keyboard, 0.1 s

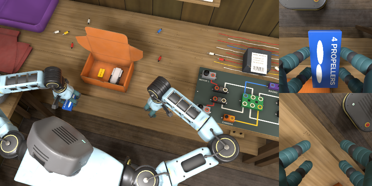R 40 1055 388, 0 100 0, -82 0 -57, 43, tips 18 -30 131, 19 29 131, -19 30 131, -19 -30 131. L -366 1054 439, 0 100 0, -97 0 26, 39, tips 19 27 131, 19 -28 131, -19 -28 131, -19 27 131. Base. Camera 1181, -4 91 40, 100 4 0

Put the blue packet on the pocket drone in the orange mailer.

L> d20 f1 w19 x14
